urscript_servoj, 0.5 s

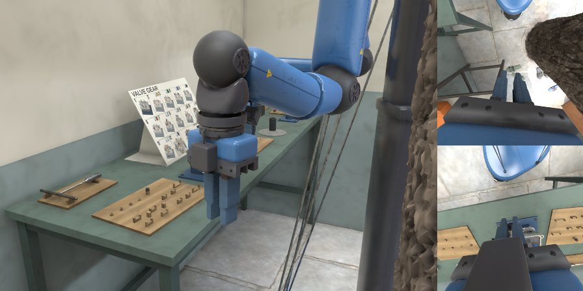R joints -7 -24 117 0 -93 -155, 283 -188 139, 0 0 -100, 30 95 0, 13. L joints 54 -1 112 0 -110 1, 277 491 219, 0 1 -100, -82 57 1, 17. Torso joints 845. Base. Camera 205 1003 484, 14 -94 -30, -99 -15 0
servoj([-0.1305, -0.4191, 2.0418, 0.0040, -1.6241, -2.7066]) # right
rq_move(221) # right
servoj([0.9466, -0.0261, 1.9556, -0.0056, -1.9260, 0.0120]) # left
rq_move(209) # left
set_torso([0.845])
set_base([0.000, 0.000, 0.0000])

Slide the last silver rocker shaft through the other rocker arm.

servoj([-0.1196, -0.4005, 2.0285, 0.0032, -1.6285, -2.7172]) # right
rq_move(255) # right
